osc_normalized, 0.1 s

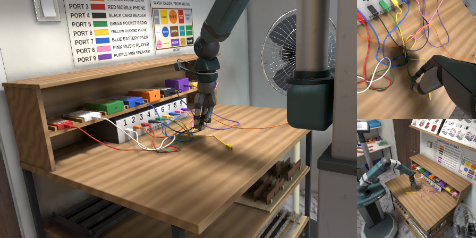R 126 559 849, -59 -3 -81, 80 14 -58, 3, tips 15 34 124, 15 60 126, 7 44 72. Base. Camera -647 7 1117, 75 61 -25, 61 -79 -8

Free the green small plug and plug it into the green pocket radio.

[-0.003, -0.002, 0.000, -0.003, -0.002, -0.007, 0.97, 0.000, 0.000, 0.000, 0.000, 0.000, 0.000, 0.000, 0.000, 0.000, 0.000, 0.000, 0.000]
